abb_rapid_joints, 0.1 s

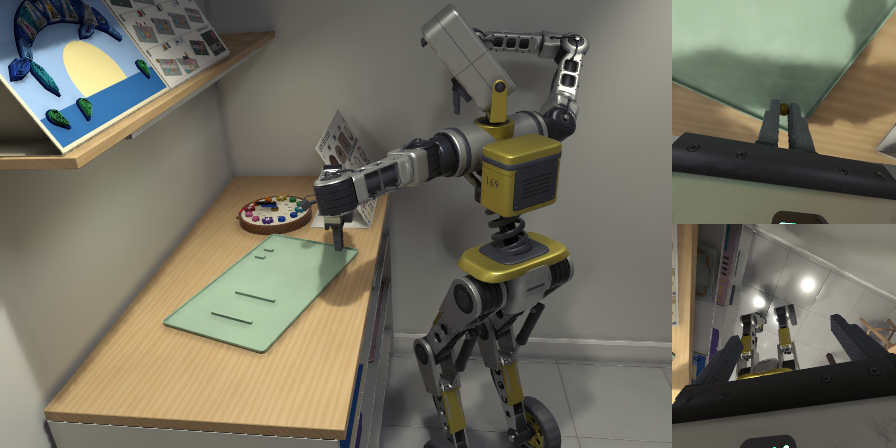R joints 139 46 -108 109 -53 97 -120, 359 -185 302, 0 0 -100, 0 -100 0, 110. L joints 82 112 -98 140 -99 78 81, 213 388 40, 0 0 -100, 79 -61 0, 12. Torso joints 388. Base. Camera -1124 1004 823, 82 -37 -44, -45 -89 -7
T_ROB_R: MoveAbsJ [138.6,45.7,-108.2,108.5,-53.3,97.0,-120.4], vmax, fine, tool0;
T_ROB_R: g_MoveTo 110.0;
T_ROB_L: MoveAbsJ [81.9,112.1,-97.6,139.9,-99.5,77.9,80.8], vmax, fine, tool0;
T_ROB_L: g_MoveTo 11.8;
Set_torso [387.6];
Set_base [0.0,0.0,0.0];

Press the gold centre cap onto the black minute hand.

T_ROB_R: MoveAbsJ [138.5,45.7,-108.2,108.5,-53.3,96.9,-120.4], vmax, fine, tool0;
T_ROB_L: MoveAbsJ [88.1,109.1,-92.2,137.2,-92.2,86.9,80.3], vmax, fine, tool0;
T_ROB_L: g_MoveTo 0.0;
Set_base [0.1,0.0,0.0];
